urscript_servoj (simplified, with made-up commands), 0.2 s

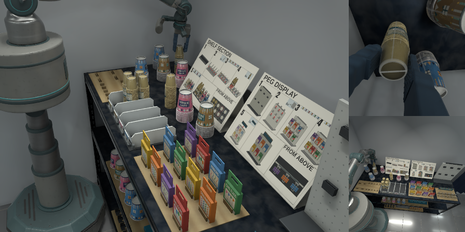R joints -5 76 43 15 62 -72, 772 117 137, -4 22 -97, -94 33 11, 42. Torso joints 368. Base. Camera 80 -1509 746, 34 79 -51, 92 -38 2
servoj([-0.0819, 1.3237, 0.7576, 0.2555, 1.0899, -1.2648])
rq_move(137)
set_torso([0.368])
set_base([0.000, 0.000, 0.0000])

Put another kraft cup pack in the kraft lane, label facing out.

servoj([-0.0817, 1.3198, 0.7611, 0.2555, 1.0904, -1.2649])
rq_move(143)
